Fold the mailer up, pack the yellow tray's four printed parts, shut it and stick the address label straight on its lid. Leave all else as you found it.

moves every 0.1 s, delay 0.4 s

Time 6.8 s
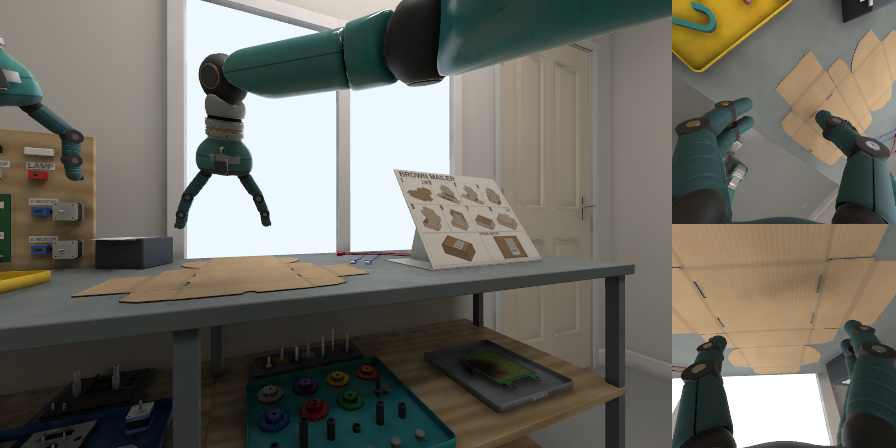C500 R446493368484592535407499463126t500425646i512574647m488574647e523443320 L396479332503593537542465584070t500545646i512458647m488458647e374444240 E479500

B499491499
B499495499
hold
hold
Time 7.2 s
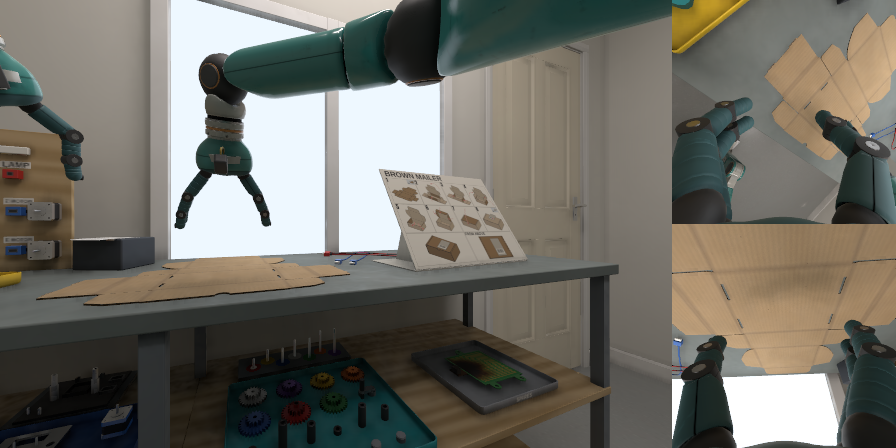C500 R446493368484592535407499463126t500425646i512574647m488574647e524443320 L396479332503593537542465584070t500545646i512458647m488458647e374444241 E479500

hold
hold
hold
hold
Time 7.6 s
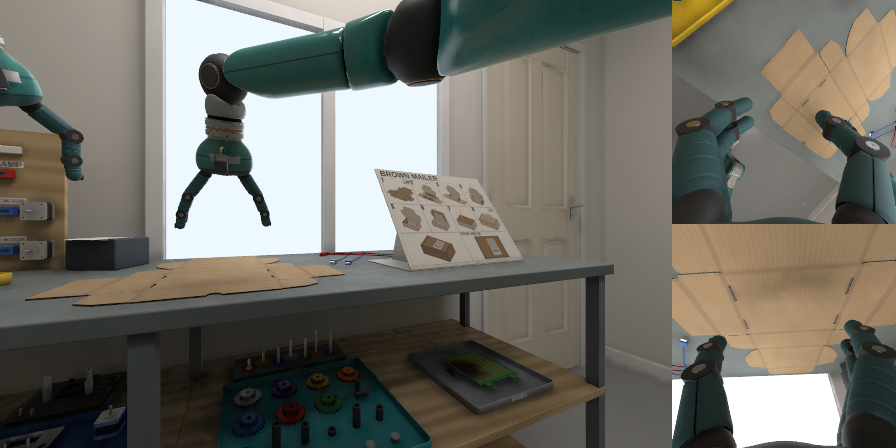C500 R446493368484592535407499463126t500425646i512574647m488574647e525443321 L396479332503593537542465584070t500545646i512458647m488458647e375444241 E479500

hold
Rt500498499i500502499m500502499
Rt500491495i500509496m500509496
Rt500482488i500519489m500519489
Rt500477483i500525484m500525484
Rt500481484i500521485m500521485
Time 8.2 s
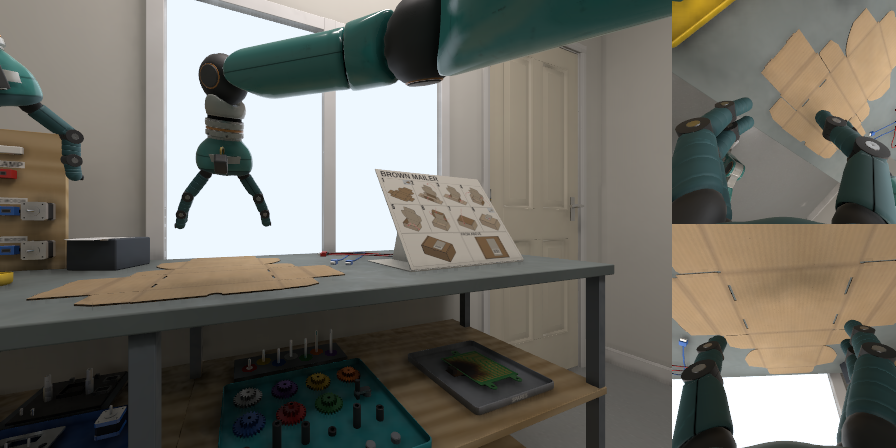C500 R446493368484592535407499463126t500425646i512574647m488574647e525443321 L396479332503593537542465584070t500545646i512458647m488458647e375444241 E479500

hold
hold
Rt500498498
hold
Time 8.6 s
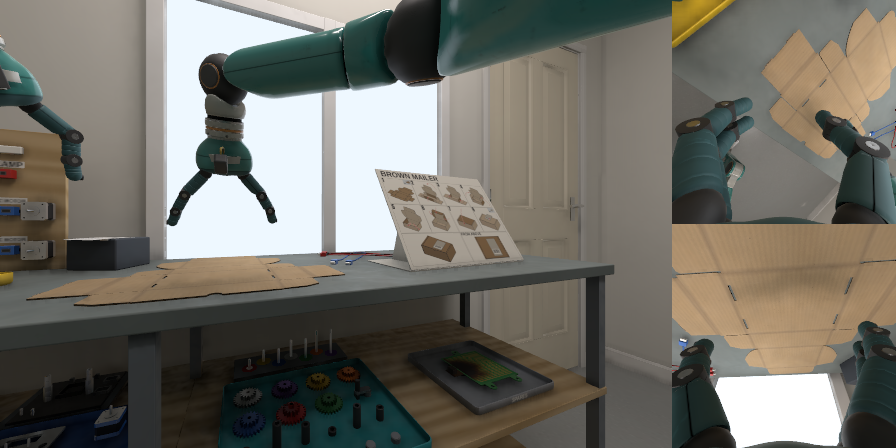C500 R446493368484592535407499463126t500410636i512589638m488589638e525443321 L396479332503593537542465584070t500545646i512458647m488458647e375444241 E479500

E509503
E532511
E561521
E581528
E581528
